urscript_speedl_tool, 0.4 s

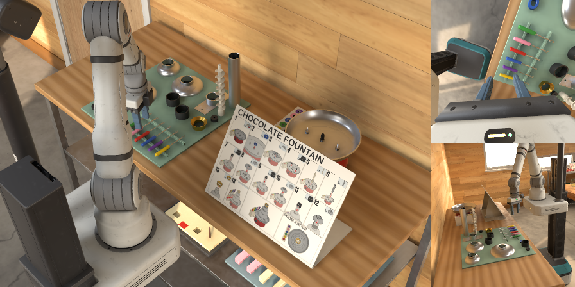R -273 1233 1429, 1 100 0, 34 0 94, 44. Base. Camera 1384, -2 68 73, 100 3 0

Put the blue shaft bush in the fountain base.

speedl(in_tool([0.234, 0.126, 0.099, 0.00, 0.00, 0.17]), a=5)
rq_move(152)
set_base([0.000, 0.000, 0.000])
